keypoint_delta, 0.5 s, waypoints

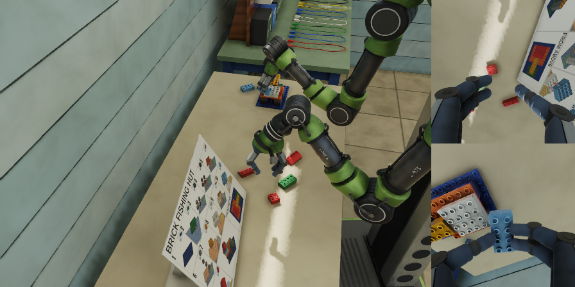R 181 871 1308, -26 96 5, -54 -10 -84, 18, tips 0 -18 129, 12 17 130, -12 17 130. L 124 805 753, 1 100 0, -100 1 -1, 35, tips 0 27 145, 12 -25 147, -12 -25 147. Base. Camera 1724, -3 67 74, 100 4 0

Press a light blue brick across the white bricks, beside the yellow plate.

R512510567547505474574512493t500507496i500496498m500496498 L500500500t500501500i500499500m500500500 B500500500
